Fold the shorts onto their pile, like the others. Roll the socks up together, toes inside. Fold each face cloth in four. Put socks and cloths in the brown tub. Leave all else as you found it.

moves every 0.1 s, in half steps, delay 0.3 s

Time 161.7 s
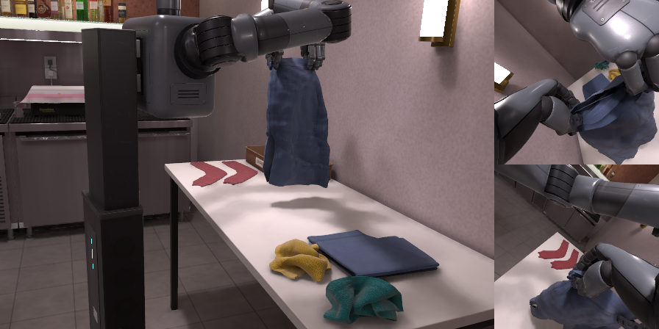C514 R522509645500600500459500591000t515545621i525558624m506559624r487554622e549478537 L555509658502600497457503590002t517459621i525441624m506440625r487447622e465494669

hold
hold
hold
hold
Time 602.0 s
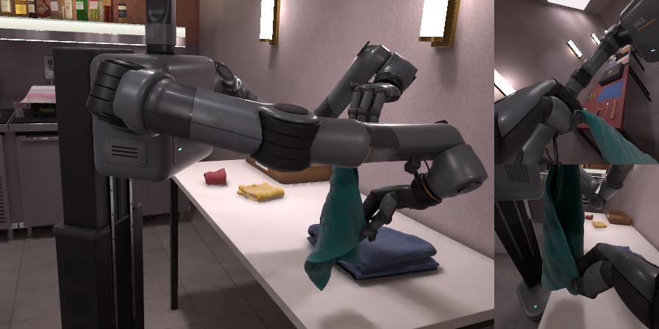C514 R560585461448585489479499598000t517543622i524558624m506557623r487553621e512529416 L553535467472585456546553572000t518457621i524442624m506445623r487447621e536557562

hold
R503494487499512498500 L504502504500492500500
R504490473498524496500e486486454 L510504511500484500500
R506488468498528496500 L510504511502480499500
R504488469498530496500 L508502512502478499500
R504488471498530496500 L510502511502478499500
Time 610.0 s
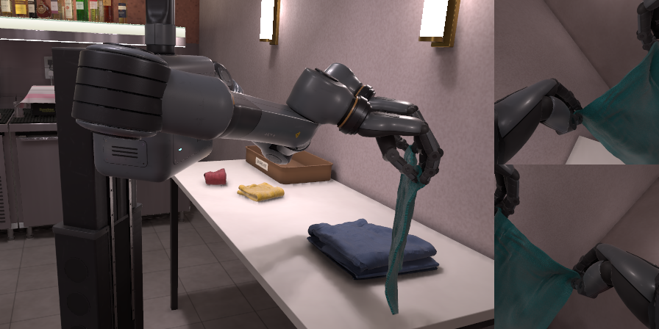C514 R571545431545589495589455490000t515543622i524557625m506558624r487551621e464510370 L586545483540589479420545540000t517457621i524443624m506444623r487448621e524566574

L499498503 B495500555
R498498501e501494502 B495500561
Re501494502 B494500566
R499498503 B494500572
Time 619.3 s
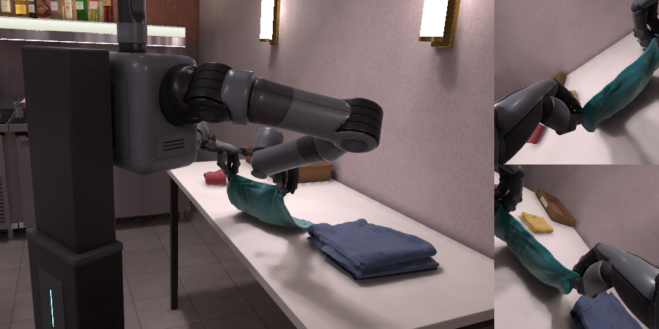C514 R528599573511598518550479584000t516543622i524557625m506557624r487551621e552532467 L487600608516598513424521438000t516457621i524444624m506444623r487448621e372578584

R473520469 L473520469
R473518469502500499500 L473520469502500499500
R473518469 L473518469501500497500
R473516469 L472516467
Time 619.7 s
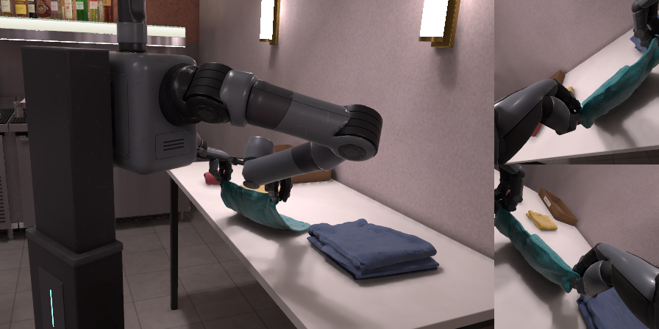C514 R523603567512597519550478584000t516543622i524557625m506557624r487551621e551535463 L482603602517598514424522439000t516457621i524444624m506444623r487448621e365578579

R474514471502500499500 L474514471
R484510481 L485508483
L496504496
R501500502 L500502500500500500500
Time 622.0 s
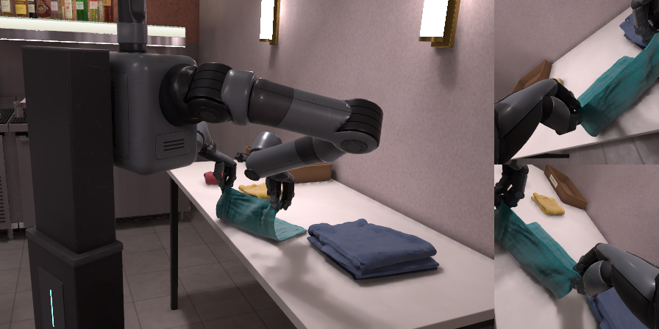C514 R524608565500600499554501584000t516543622i524557625m506557624r487551621e553532468 L485608603499600500420499440000t516457621i524444624m506444623r487448621e376579586

R533520530483504511500 L537520533488502515500
R531524527483504511500 L534522532488502515500
R529528526483502511500 L531526531488502517500
R526530525484502513500 L530530528488502517500
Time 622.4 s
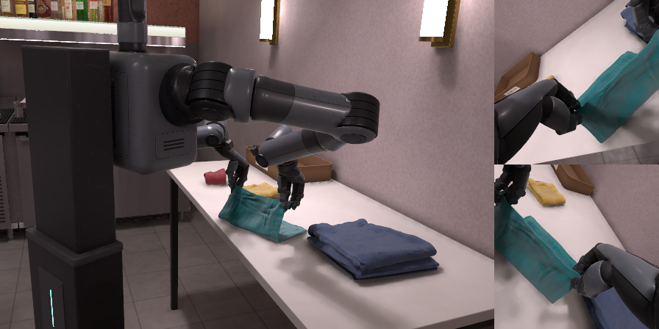C514 R532610572490598485555518582000t516543622i524557625m506557624r487551621e553529477 L493610611485598490420482443000t516457621i524444624m506444623r487448621e392576593

R522532522486502512500e492506547 L525532523491502513500
R518532518487500509500 L522532521493500513500
R516532514487500506500 L518532518492500511500
R513532513490502507500 L516532514492502511500
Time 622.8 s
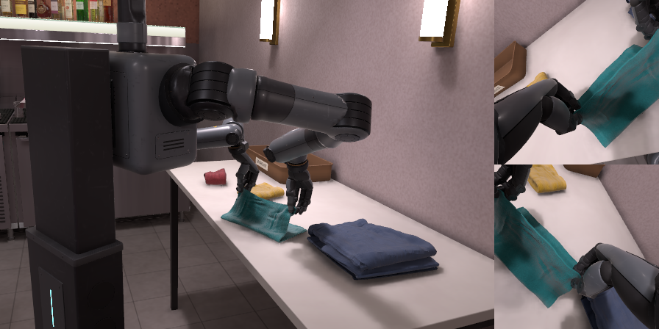C514 R538616577481594473554533577000t516543622i524557625m506557624r487551621e552531487 L500616617472594481423466446000t516457621i524444624m506444623r487448621e405572597

R512532510492502506500 L513532512496502509500
R509530509493500504500 L509530509496500506500
R505530506493500504500 L504530504496500506500
R503524505495500503500 L504524504496500504500
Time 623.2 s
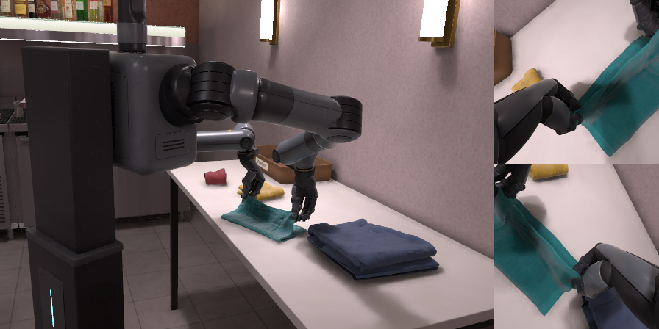C514 R541622580475590465552543573000t516543622i524557625m506557624r487551621e550534495 L503622621465590476425457449000t516457621i524444624m506444623r487448621e416570597

R502514504 L501514502
R500504500500500500500
hold
L500498500
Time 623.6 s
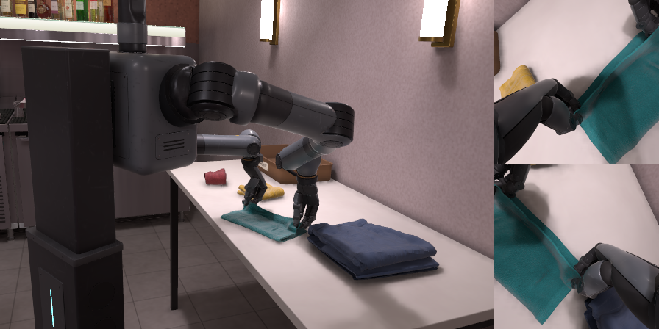C514 R543630582471587459551550570000t516543622i524557625m506557624r487551621e547538500 L505630623459587472428451451000t516457621i524444624m506444623r487448621e422568596

hold
R503500501
R503502501 L501504502501498502500
R504504503 L504506503t503484494i499511496m500504499
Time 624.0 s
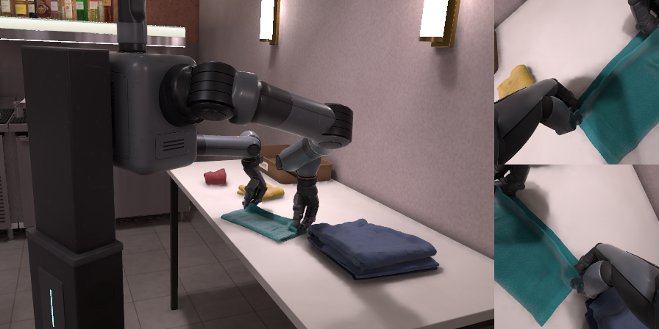C514 R543630582471587459551550570000t516543622i524557625m506557624r487551621e547538501 L505630623459587472428451451000t516457621i524444624m506444623r487448621e422568596

R504504503502500499500t503511496i499490497m500496499r500502500 L504504503502500499500t503490496i499508497m500503499r500498500
R502500504504500498500t501499500i500498499m500501500r499506500 L503502501503500496500t501502501i500501500m500498501r499494500
R501500502505500497500t501491502i500503500m500503501r499508500 L501500502503500496500t501509502i500497501m500496501r499492500
R503500501505500497500 L503498501503500496500t501511502i500495500m500495501r499493500
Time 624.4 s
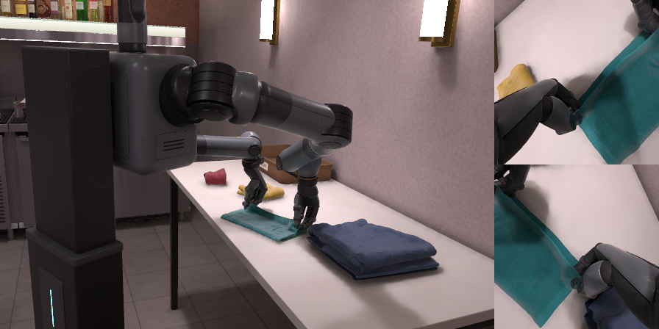C514 R543631582471587459551550570000t516543622i524557625m506557624r487551621e547538501 L505631623459587472429450451000t516457621i524444624m506444623r487448621e423568596

R503500501505500497500t501488502i501506500m500506501r499507500 L503500501502500495500t501512502i501493501m500494501r499494500
R503500501504500496500t500495501i500503500m500502500r500503500 L501500502504500494500t500506501i500496500m500497500r500497500
R503500501503500496500t500494500i501506500m500505500r499506500 L500500504504500496500t500505500i500495500m500496500r500495500
R502498504504500498500t500499500i500501500m500501500r500502500 L502500504503500496500t500502500i500498500m500498500r500497500
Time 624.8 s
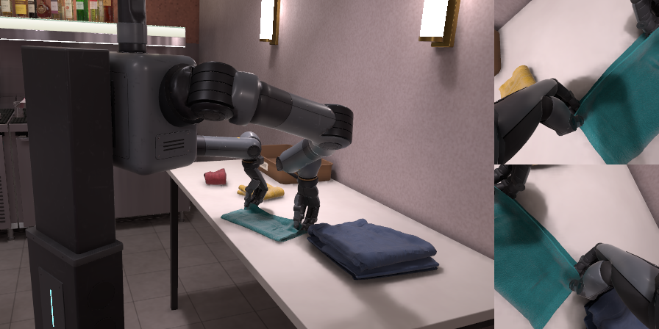C514 R544631583472588462552547572006t517537623i525559625m506559625r486558621e547538500 L506631624461588474427453450006t517464623i525441625m506441624r486441621e422568596

R503498505505500497500t500495500i501505500m500506500r499506500 L504500503503500496500t500504500i500495500m500495500r500495500
R504500504506500495500t500496500 L504500503504500494500
R507500505510500493500 L505500506506500490500
R508500507512500492500 L506498508509500487500
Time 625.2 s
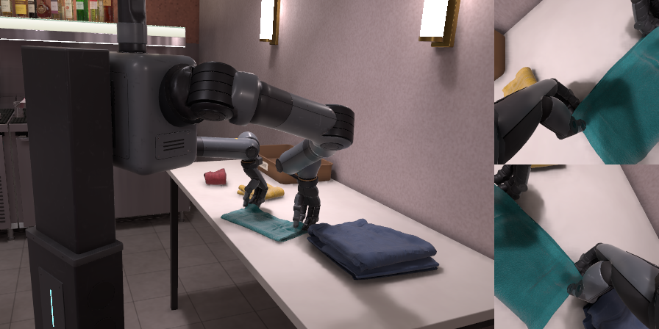C514 R545631583475590465553543573018t517530624i525564625m506564625r486564621e547538499 L507631624464590476426457449019t517471624i525436625m506436625r486435621e420569596

R512498510513500491500e504500489 L509498509511500486500t500501500
R513498513515500490500e503500492 L511500512511500486500
R514500515516500487500e502504490 L513500513511500486500
R513500513514500488500 L512500514511500486500
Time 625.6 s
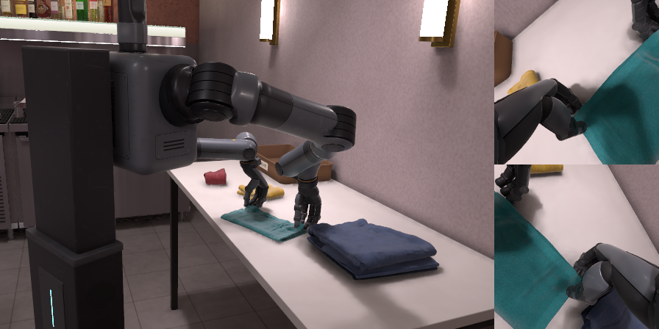C514 R546631585479593471554536576025t517526624i525567625m506568625r486568621e548539497 L508631626471593480423464447025t517474624i525432625m506432625r486432621e417571595

R513498512513500491500 L510496511509500487500
R512490510512500492500 L509490509507500487500
R510478506508502494500 L507478505504500491500e488496508
R506464504507502496500 L504464504504500494500
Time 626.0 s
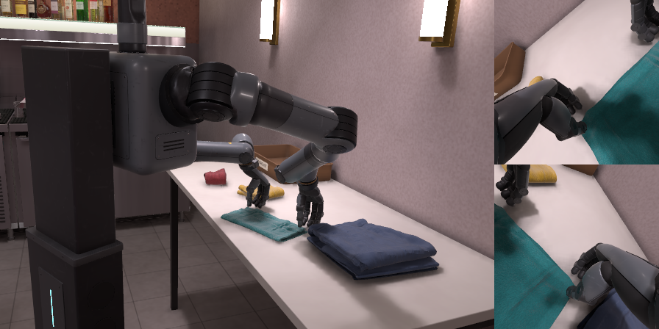C514 R549631588486597481557524579026t517526624i525567625m506568625r486568621e548540495 L511631628479597487420476445025t517474624i525432625m506432625r486432621e414572595

R497454499507500496500 L498454501506500495500
R492448493506500495500 L492448493505500493500
R486438485506500495500 L487438487505500493500
R481436480506500495500e512468467 L483434484505500493500
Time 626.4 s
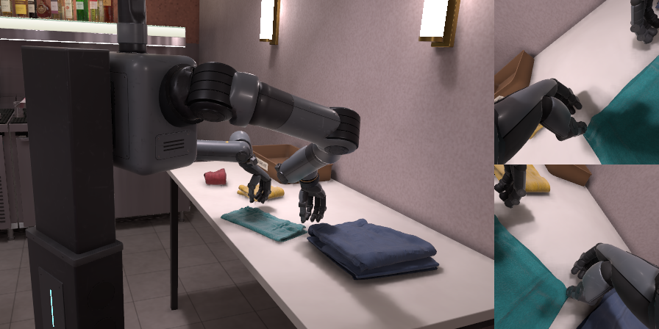C514 R552627590491599488558515580026t517526624i525567625m506568625r486568621e549539492 L513628630487599491419485444026t517474624i525432625m506432625r486432621e412572596

R487460487e508476480 L487460488
hold
L501502502
hold
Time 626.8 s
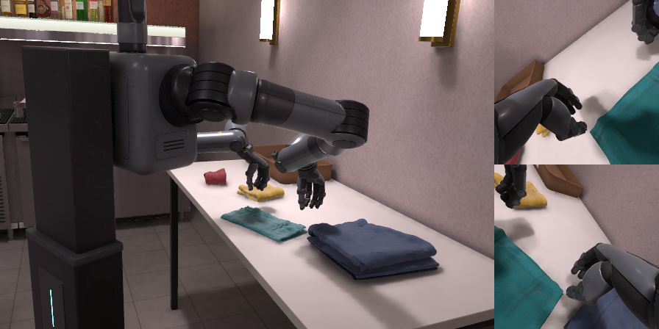C514 R549614588496600494559507581026t517526624i525567625m506568625r486568621e552533486 L511614628493600496418492443026t517474624i525432625m506432625r486432621e405572597

R500500500
hold
hold
R497498499 L499498498
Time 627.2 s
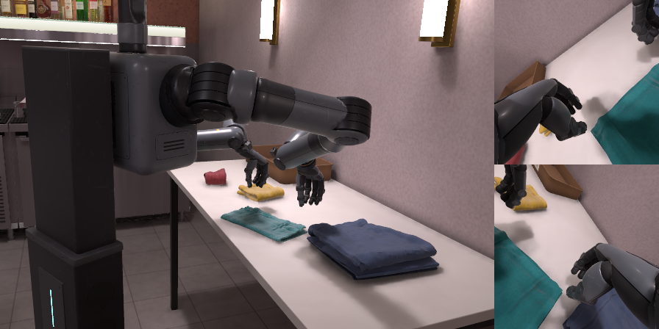C514 R549612587496600494559507581026t517526624i525567625m506568625r486568621e552532485 L510612628493600496418493443026t517474624i525432625m506432625r486432621e405572598

hold
R500500500
hold
Rt500501500m500499500r500499500
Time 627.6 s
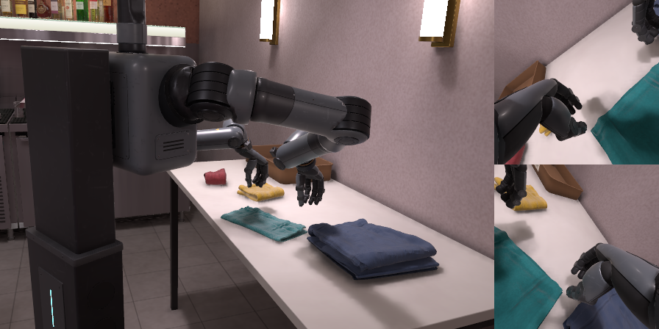C514 R548612587496600494559507581026t517526624i525567625m506568625r486568621e552532485 L510612628494600496418493444026t517474624i525432625m506432625r486432621e405572598

R496500497502490499500t500498500i500502500m500502500r500502500 L491496504
R491500496504476500500t500501500i500499500m500499500r500499500 L478490509501500497500
R490500494504470500500t500496500i500504500m500504500r500504500 L467484510
R487500493502468499500t500500499i500501500m500500499r500500499 L464482509503502496500
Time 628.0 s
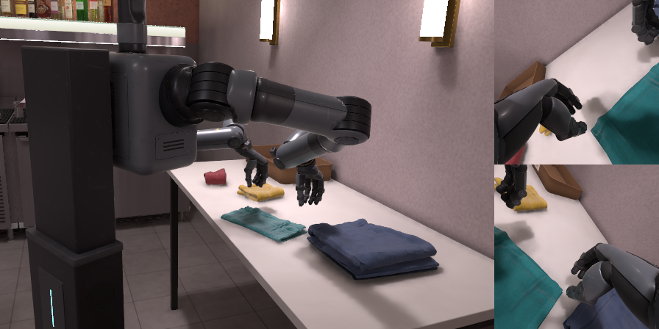C514 R548612587496600494558507581025t517526624i525567625m506568625r486568621e552532485 L510612628494600496418493444026t517474624i525432625m506432625r486432621e405572598

R487500491502466499500t500495500i500505500m500505500r500505500 L462484510
R489500492504466500500t500499500i500501500m500501500r500501500 L461486511501500497500
R490502494504466500500t500494500i500505500m500505500r500505500 L458484510501500497500
R489504492502466499500t500499500i500501500m500501500r500501500e503478496 L457484508501500497500
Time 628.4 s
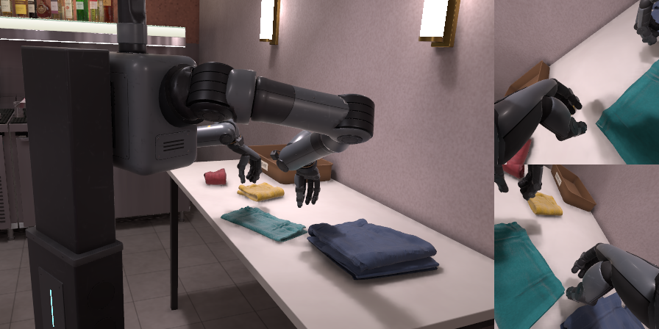C514 R546612586497600496541505591030t517524624i526570625m506570625r485570621e553531482 L504609630496600497417495444026t517474624i525432625m506432625r486432621e398572598

R488502490502468499500t500495500i500505500m500505500r500505500e503476501 L458482510501500497500
R489502492504468500500t501500500i500501500m500501500r500501500e503474501 L455484509502500499500
R489504492504466500500t500495500i500505500m500505500r500505500e502478504 L455484509502500499500
R488504490503466501500t500499500i500499500m500500499r500501500e501474506 L454484507501500497500
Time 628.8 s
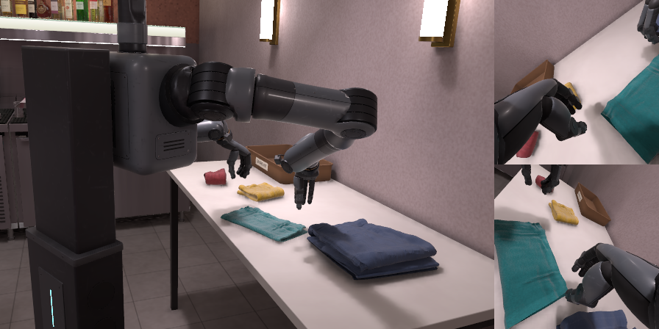C514 R544613584499600497513503599037t517520624i526573625m506573625r485573621e553528480 L494605632498600498417498444026t517474624i525432625m506432625r486432621e389572598

R488504490503468501500t500495500i500504500m500504500r500504500e501466515 L451484509501500497500
R488506490503468501500t500499500i500499500m500499500r500499500e500458522 L446484509
R487510488503466501500t500496500i500504500m500504501r500504500e497456530 L442482509e474492497
R491512487503466501500t500500499i500501500m500500501r500500501e495466530 L436480510e441474494
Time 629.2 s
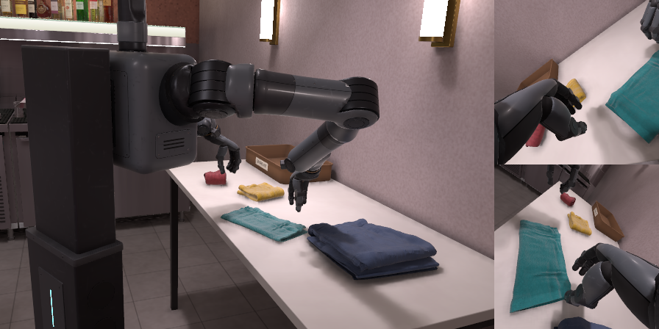C514 R541613582499600500488500599043t517517624i526576625m506577624r485577621e554522480 L484602634500600500417500444026t517474624i525432625m506432625r486432621e379570597

R492518484503468501500t500496500i500504500m500504500r500504500e498500510 L430482508
R486520485504468503500t500501500i500500499m500500499r500499500e504532489 L429480506
R486524485504466503500t500497500i500503500m500503499r500503500e502556481 L435480504
R488524486505464502500t500499500i500501500m500500499r500501500e499558485 L440482506
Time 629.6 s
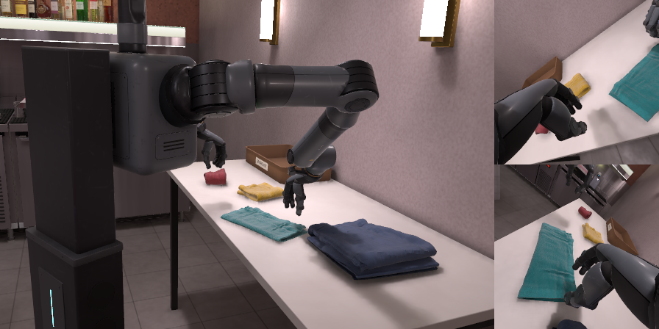C514 R539616580499600503464497593047t517515623i526579625m506579625r485579621e553514486 L471598636500600500417500444026t517474624i525432625m506432625r486432621e368567595

R492526488505466502500t500496500i500503500m500503500r500503500e496554493 L448486504
R496524493504466503500i500502500e495546503 L457488504
R498524496504474503500t500498500r500502500 L470492502
R500524500 L479494502
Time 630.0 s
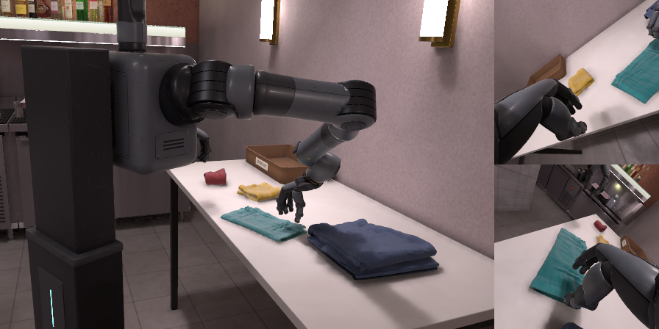C514 R536621577496600505441493581052t517513623i527581625m506581624r484581621e553524483 L457594637501600500417500444026t517474624i525432625m506432625r486432621e355560591

R500526500 L484494499
R499526498 L487494497
R500526500 L490496498
R500528500 L493498499
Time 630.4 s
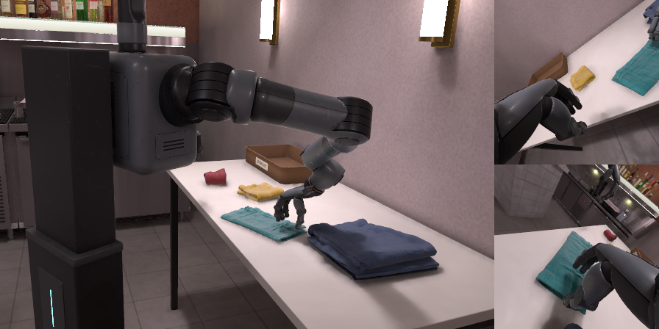C514 R536626576494600507431491571056t517511623i527582625m506583624r484583621e552532484 L451592638500600500417500444026t517474624i525432625m506432625r486432621e349557588

R500522500 L496500500
R500510500
hold
hold
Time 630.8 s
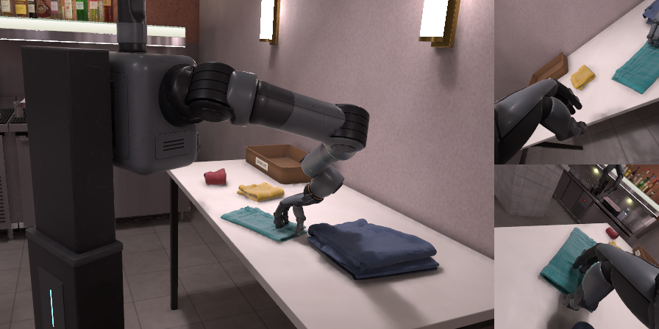C514 R536632576494600507431491572056t517511623i527582625m506583624r484583621e551536485 L449591637500600500417500444026t517474624i525432625m506432625r486432621e347556587

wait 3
R503502501 L501500502
hold
R500500500
hold
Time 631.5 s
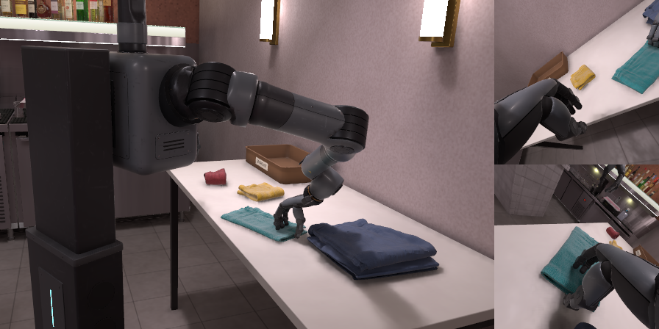C514 R536633576494600507431491572056t517511623i527582625m506583624r484583621e551537485 L449591637500600500417500444026t517474624i525432625m506432625r486432621e347556587

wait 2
R498506501497498499500
R498510501496500497500
R498512501
R500510500499500498500
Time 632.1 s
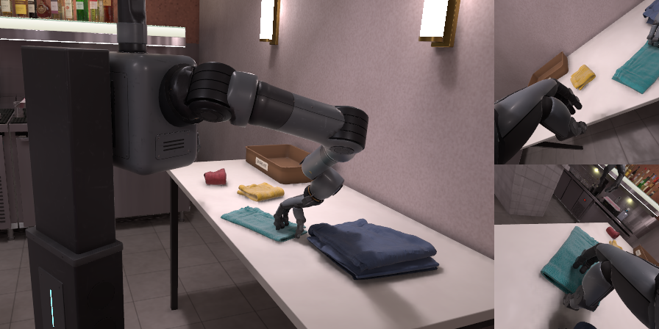C514 R536633576494600507431491572056t517511623i527582625m506583624r484583621e551538485 L449591638500600500417500444026t517474624i525432625m506432625r486432621e347556587

R500510500
Rm500501501
Ri500501500
hold
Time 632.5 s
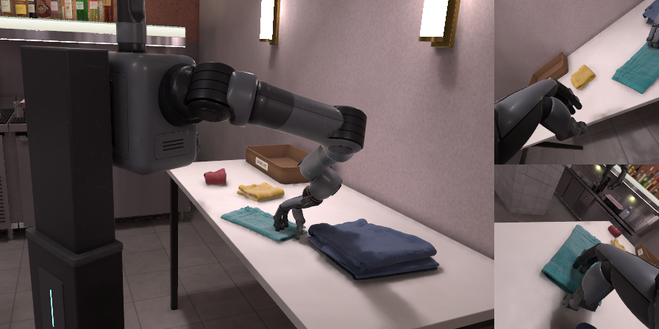C514 R536634577496600505430493572056t517510623i527582625m506582624r484583621e551538487 L449591637500600500417500444026t517474624i525432625m506432625r486432621e347556587

R499508498
hold
R500508500m500502501
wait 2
Rt500501500i500500501m500501500r500497500
Rt500507500i500496500m500498500r501494500
Rt501514499i499493499m500496499
R500508500501500502500t501521497i499489498m500494499r500495500
Rt501518497i499489499m500493499r500496500
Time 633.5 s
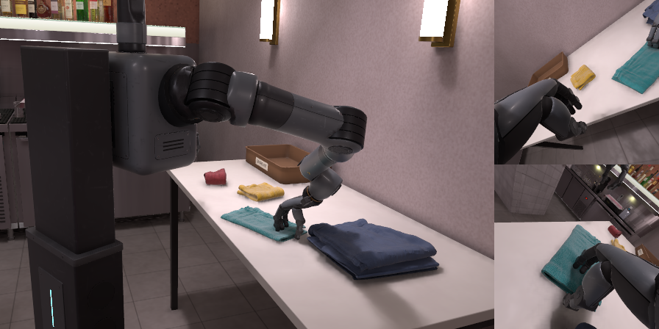C514 R536634577496600505430493572056t517510623i527582625m506582624r484582621e551538487 L449591637500600500417500444026t517474624i525432625m506432625r486432621e347556587

R503508496t501518496i499487498m500491499r500495500
R503508496500500500500t501514497i499488499m500491500r501494500
R503508496501500502500i499489499m500492500r501493500
Rt500505499i499492499m500494500r501493500
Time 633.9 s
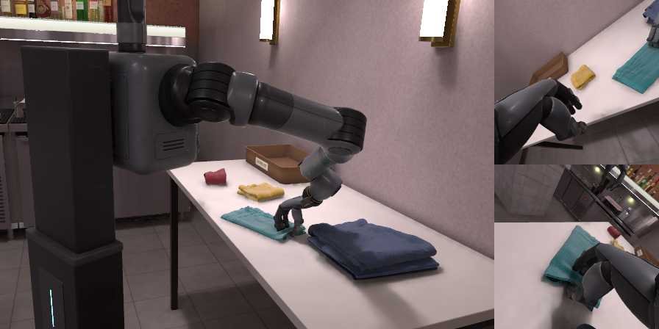C514 R536635577495600506430492571032t518528621i526575624m506577623r485577621e550539487 L449591638500600500417500444026t517474624i525432625m506432625r486432621e347556587

Rt500500501m500495500r501493500
R502510495500500500500t500498501i500496499
R502510495501500502500t500497501i500498500r500496500
Rt500499501i500497500m500497500r500497499
